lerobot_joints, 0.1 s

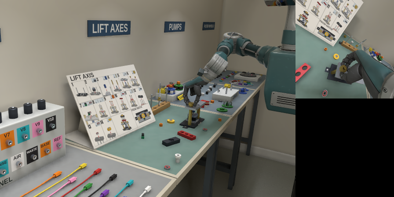R joints 102 34 -106 133 -123 91 -67, 434 -36 117, -1 0 -100, 98 -21 -1, 19, tips 14 29 124, 25 63 126, 6 62 125, -10 42 56, -22 42 51. Torso joints 692. Base. Camera -11 1234 504, 45 -85 -27, -87 -48 5
{"j1.pos": 101.9, "j2.pos": 33.6, "j3.pos": -105.7, "j4.pos": 132.5, "j5.pos": -122.5, "j6.pos": 90.8, "j7.pos": -66.6, "grip.pos": 20, "thumb_x.pos": 13.7, "thumb_y.pos": 28.7, "thumb_z.pos": 124.0, "index_x.pos": 24.6, "index_y.pos": 62.7, "index_z.pos": 125.6, "middle_x.pos": 5.6, "middle_y.pos": 62.3, "middle_z.pos": 124.5, "ring_x.pos": -10.0, "ring_y.pos": 42.0, "ring_z.pos": 56.2, "little_x.pos": -21.7, "little_y.pos": 41.5, "little_z.pos": 51.5, "t1.pos": 691.8, "forward.pos": 0.0, "left.pos": 0.0, "turn_left.pos": 0.0}

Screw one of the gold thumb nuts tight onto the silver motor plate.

{"j1.pos": 102.1, "j2.pos": 34.3, "j3.pos": -105.7, "j4.pos": 132.9, "j5.pos": -123.0, "j6.pos": 89.6, "j7.pos": -68.5, "grip.pos": 22, "thumb_x.pos": 13.8, "thumb_y.pos": 28.3, "thumb_z.pos": 123.9, "index_x.pos": 24.6, "index_y.pos": 64.7, "index_z.pos": 125.6, "middle_x.pos": 5.6, "middle_y.pos": 64.4, "middle_z.pos": 124.5, "ring_x.pos": -10.5, "ring_y.pos": 41.6, "ring_z.pos": 56.7, "little_x.pos": -21.1, "little_y.pos": 40.7, "little_z.pos": 52.1, "t1.pos": 691.7, "forward.pos": 0.0, "left.pos": -0.1, "turn_left.pos": 0.0}
